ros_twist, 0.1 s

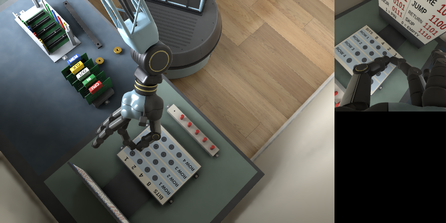R 885 114 891, 67 4 -74, 17 -98 10, 0, tips 0 -12 175, 30 111 167, 0 8 178, -30 111 168. Base. Camera 1048 215 1783, -30 -4 -95, -28 96 4

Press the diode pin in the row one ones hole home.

twist: {linear: {x: -0.155, y: 0.114, z: -0.001}, angular: {x: 0.00, y: 0.00, z: 0.00}}
gripper: {position: 0.022}
thumb: {thumb_x: 0.000, thumb_y: -0.053, thumb_z: 0.001}
index: {index_x: 0.000, index_y: 0.040, index_z: -0.035}
middle: {middle_x: 0.000, middle_y: 0.072, middle_z: 0.000}
ring: {ring_x: 0.000, ring_y: 0.044, ring_z: -0.032}
cmd_vel: {linear: {x: 0.000, y: 0.000}, angular: {z: 0.00}}
